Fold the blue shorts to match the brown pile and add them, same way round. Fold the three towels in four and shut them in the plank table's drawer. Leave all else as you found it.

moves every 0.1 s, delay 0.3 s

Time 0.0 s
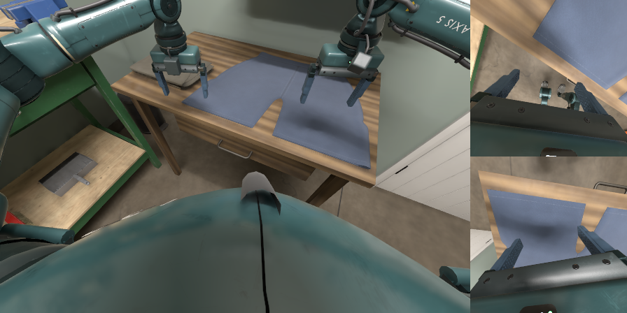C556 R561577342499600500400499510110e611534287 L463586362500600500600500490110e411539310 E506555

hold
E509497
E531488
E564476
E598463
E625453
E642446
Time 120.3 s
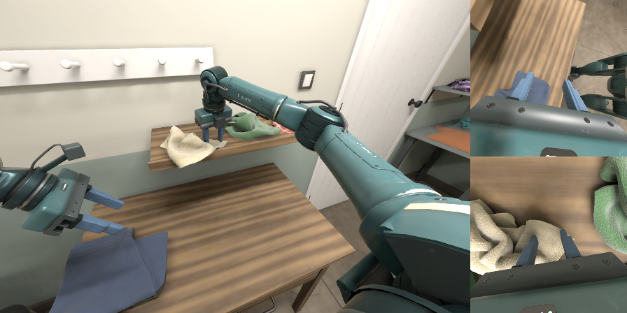C535 R482581386489598515582500558039e548545336 L438585308551582525544500410058e377557230 E471534

hold
hold
hold
R502505501499500499494
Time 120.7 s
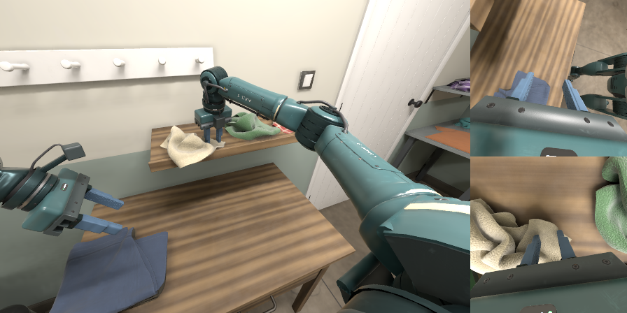C535 R482581385489598515582501558033e548545336 L438585308551582525544500410058e377557230 E471534

hold
hold
R501505502500500498500
R501505502500500498494
hold
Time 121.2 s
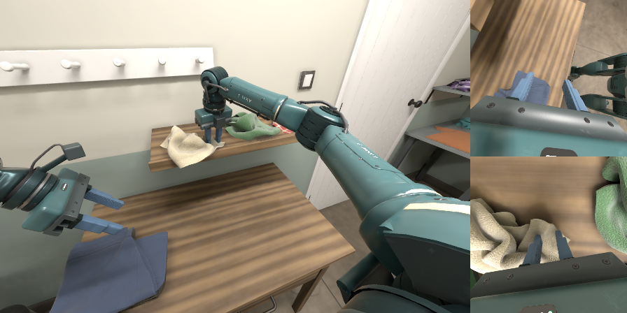C535 R482581385488598514582501558027e548545336 L438585308551582525544500410058e377557230 E471534

hold
hold
R502505501500500499493
hold
hold
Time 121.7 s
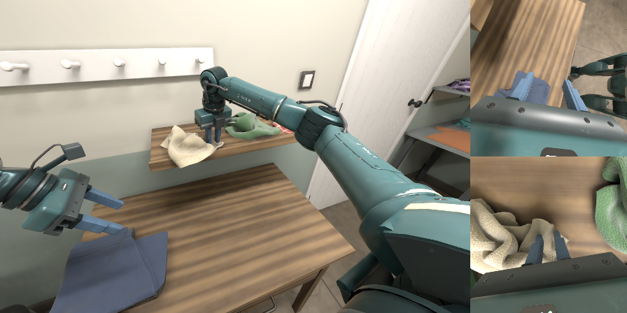C535 R482581386489598514581501558021e548545336 L438585308551582525544500410058e377557230 E471534

hold
R502505502500501499495
hold
R501505501500500499500
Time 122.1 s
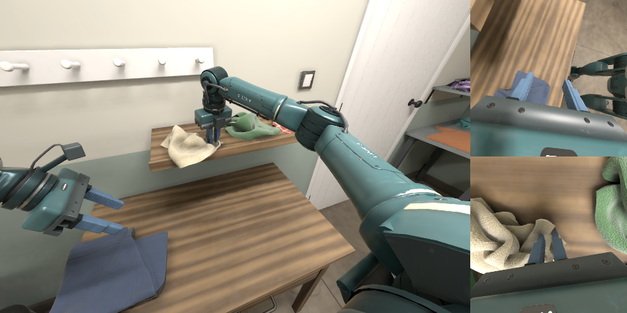C535 R482581385489598515581501558015e548545336 L438585308551582525544500410058e377557230 E471534

hold
R501505501500500499496
hold
R501504501499500499503
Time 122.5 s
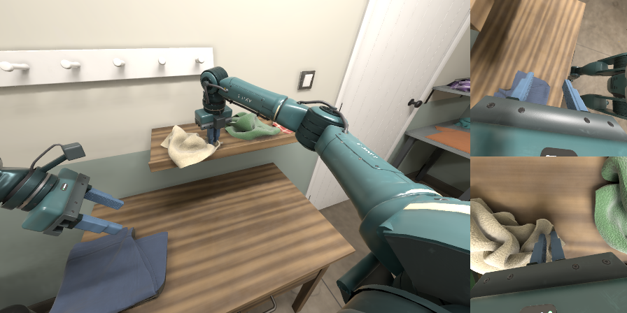C535 R482581385489598515582500558010e548545336 L438585308551582525544500410058e377557230 E471534

hold
R500505501500500499495
hold
hold
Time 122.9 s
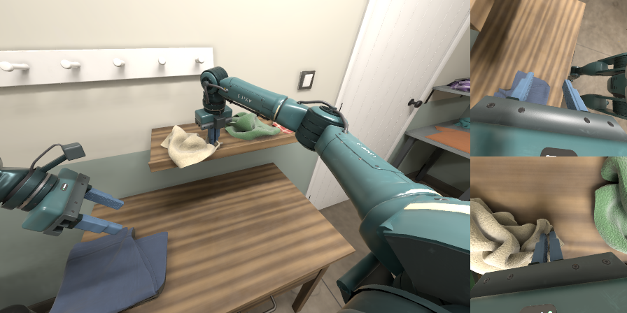C535 R483581386489598514582500558006e548545336 L438585308551582525544500410058e377557230 E471534

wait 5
R500495500
R500488500
R499480499
R499474496
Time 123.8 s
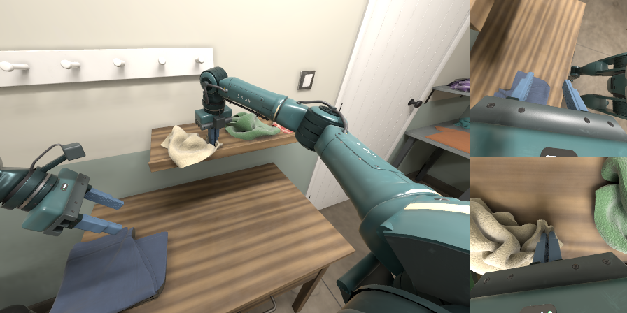C535 R482581385490598515582500558003e548545336 L438585308551582525544500410058e377557230 E471534

R498471494503498503500
R497471494505496505500
R498472493506496505500
R498473491506496505500
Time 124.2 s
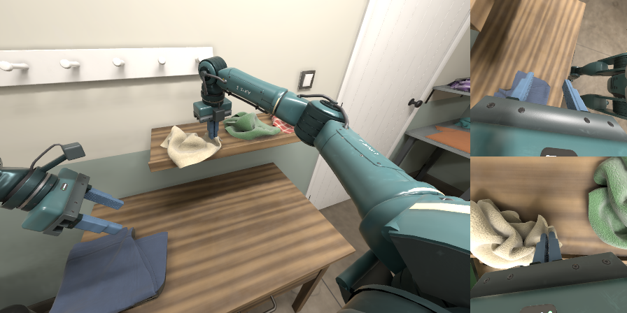C535 R482572384490598515581500558003e548541336 L438585308551582525544500410058e377557230 E471534

R498477490505496505500
R498482492504496504500
R499490495
R500496498501499501500
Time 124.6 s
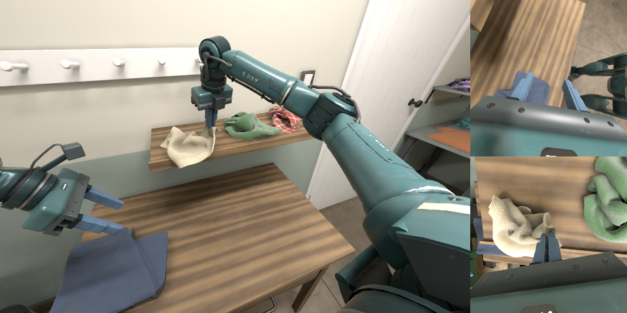C535 R481560381481595523578500563003e553538336 L438585308551582525544500410058e377557230 E471534

hold
hold
hold
hold
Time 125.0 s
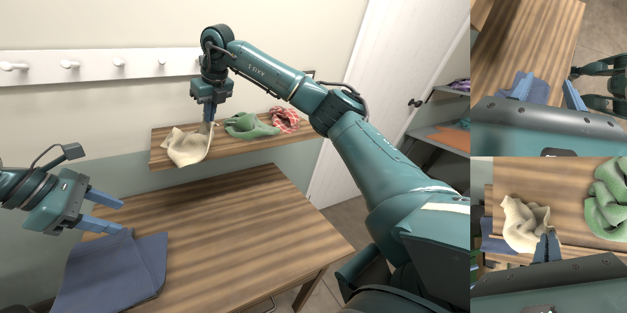C535 R481557379478594526576500565003e554537335 L438585308551582525544500410058e377557230 E471534

hold
R499491497502498502500
R498481493504496504500
R499473489505495505500
R499472487505495505500
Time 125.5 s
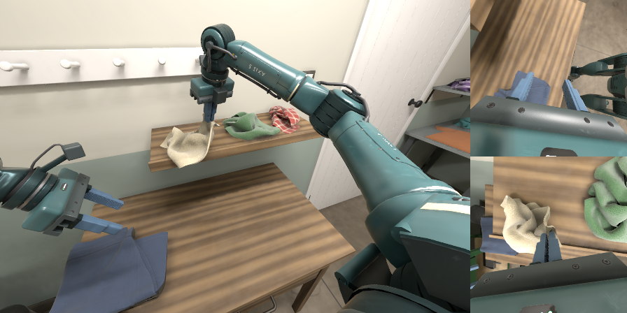C535 R481556378477594526576500565003e555537335 L438585308551582525544500410058e377557230 E471534

R500471486506494506500
R500471484506493507500
R502474481507493508500
R504478480507493508500
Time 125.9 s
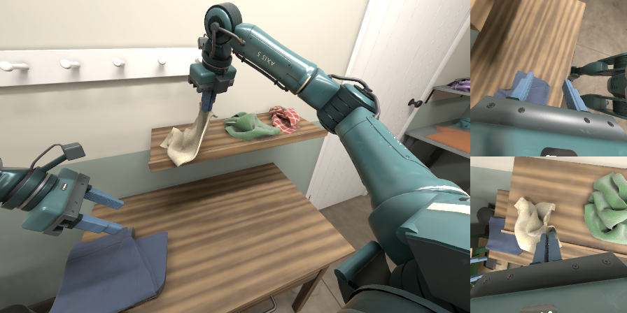C535 R481544373468589532571500571003e559534335 L438585308551582525544500410058e377557230 E471534

R505485478505491507500
R506489476503489506500
R507491474503488506500
R509492472503488506500
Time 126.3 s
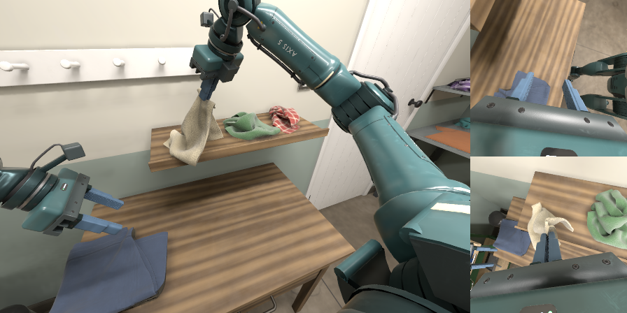C535 R482535365455582536562500578003e566534333 L438585308551582525544500410058e377557230 E471534

R510494471502488505500
R510494470502488505500
R510494471502488505500
R511496471502489505500
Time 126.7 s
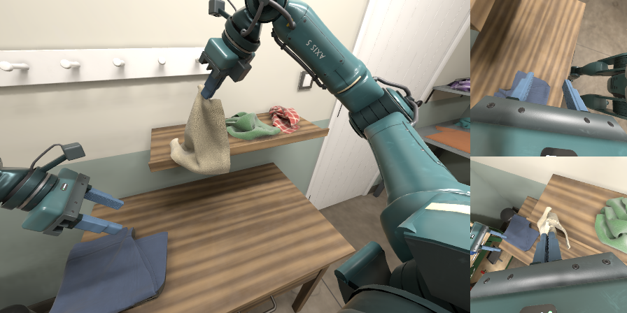C535 R486531353443576531549501587003e575537331 L438585308551582525544500410058e377557230 E471534

R512497472502490505500
R512497473502491504500
R511498476501491503500
R509499480501493503500
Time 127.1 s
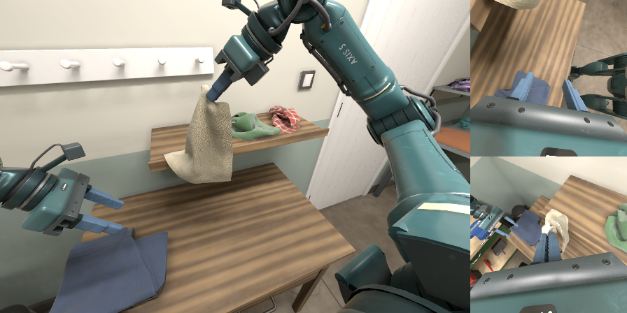C535 R490529341433570524535501594003e584539328 L438585308551582525544500410058e377557230 E471534

R505500488501496502500
R502499495500498501500
hold
hold
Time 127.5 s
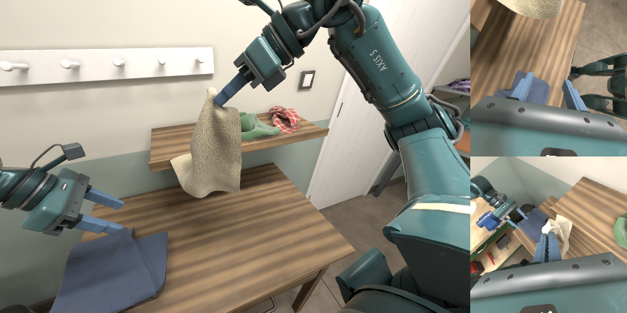C535 R494529332428567520526500597003e590541324 L438585308551582525544500410058e376557230 E471534

hold
hold
hold
hold
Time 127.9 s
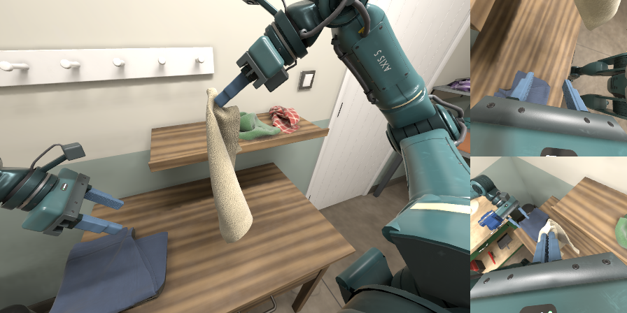C535 R494529332428567519525500597003e590541324 L438585308551582525544500410058e377557230 E471534

hold
hold
hold
hold
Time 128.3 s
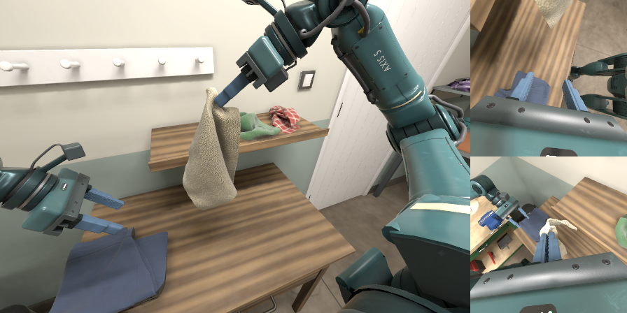C535 R494529332428567519525500597003e590541324 L438585308551582525544500410058e377557230 E471534

hold
hold
hold
hold
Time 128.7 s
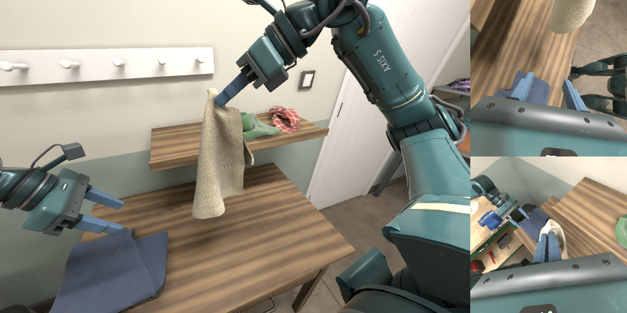C535 R494529332428567519525500597003e590541324 L438585308551582525544500410058e377557230 E471534

hold
hold
hold
hold
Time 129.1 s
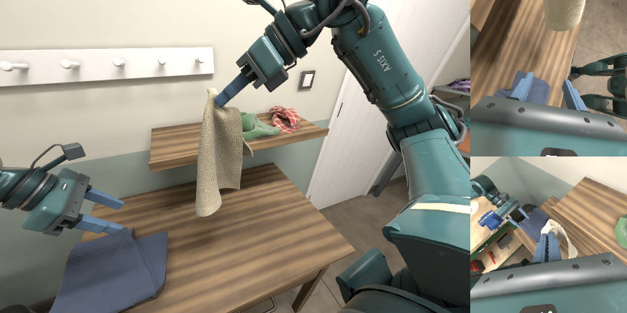C535 R494529332428567519525500597003e590541324 L438585308551582525544500410058e377557230 E471534

hold
hold
hold
hold
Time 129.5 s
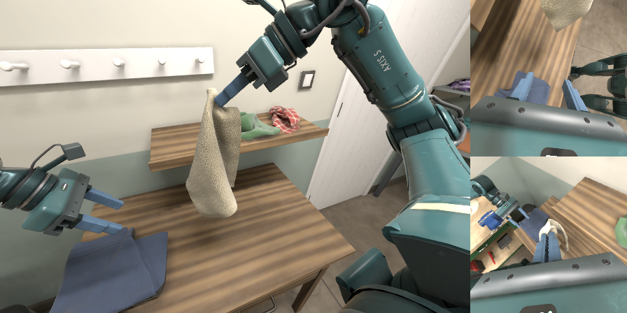C535 R494529332428567519525500597003e590541324 L438585308551582525544500410058e377557230 E471534

hold
hold
hold
hold
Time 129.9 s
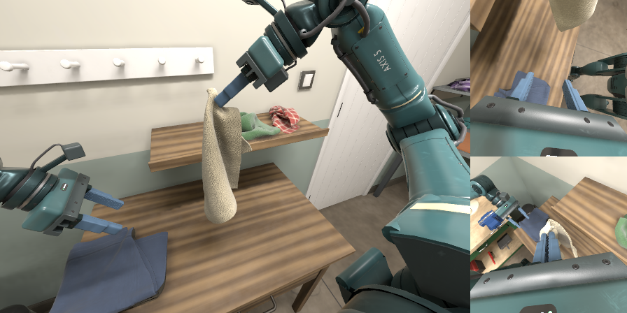C535 R494529332428567519525500597003e590541324 L438585308551582525544500410058e377557230 E471534

hold
hold
hold
hold
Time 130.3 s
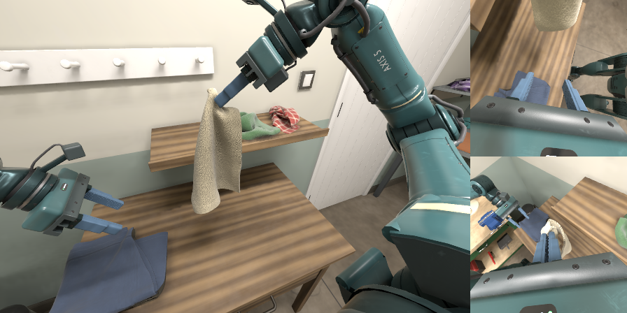C535 R494529332428567519525500597003e590541324 L438585308551582525544500410058e377557230 E471534

hold
hold
hold
hold
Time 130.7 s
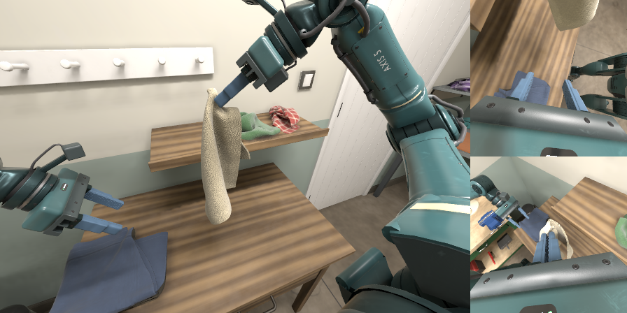C535 R494529332428567519525500597003e590541324 L438585308551582525544500410058e377557230 E471534

hold
hold
hold
hold
